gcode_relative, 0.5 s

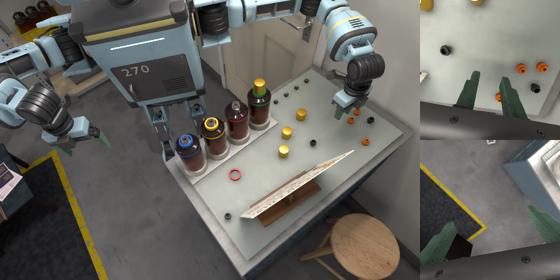R 379 -197 287, 0 0 -100, 0 100 0, 110. L 319 631 129, 0 -1 -100, -41 91 -1, 32. Base. Camera 811 207 910, -53 -5 -85, 13 98 -14

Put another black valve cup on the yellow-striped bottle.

T2 G91 G1 X-9.3 Y108.4 Z-42.5
